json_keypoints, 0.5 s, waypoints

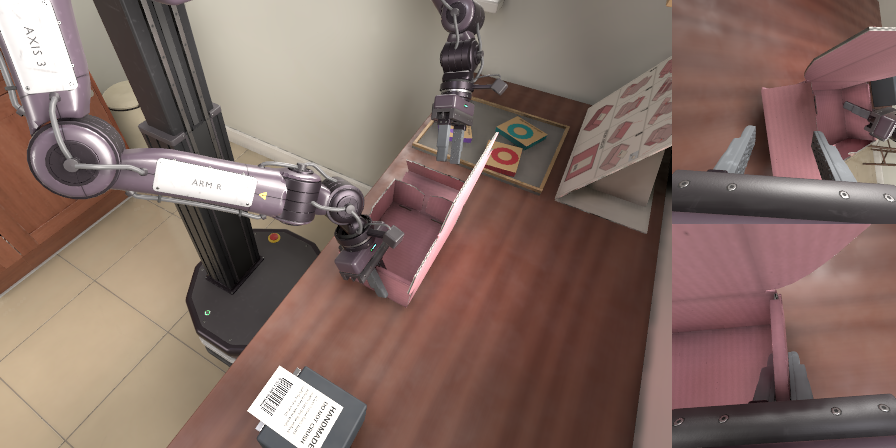R 498 -116 22, 48 -2 -88, -3 -100 1, 9. L 489 195 110, 28 -63 -73, -24 -78 58, 62. Base. Camera 628 -494 679, -34 54 -77, 85 52 -1
{"right": {"points": [440.0, -113.5, 127.1, 498.2, -101.0, 21.9, 497.4, -130.3, 22.0]}, "left": {"points": [456.0, 270.6, 197.1, 479.3, 163.5, 133.4, 499.0, 227.3, 86.0]}, "base": [0.0, 0.0, 0.000]}

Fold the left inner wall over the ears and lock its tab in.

{"right": {"points": [438.0, -112.4, 122.9, 498.7, -100.9, 19.1, 497.8, -128.7, 19.2]}, "left": {"points": [456.6, 250.6, 138.5, 500.8, 141.5, 91.4, 502.5, 198.4, 32.5]}, "base": [0.0, 0.0, 0.001]}
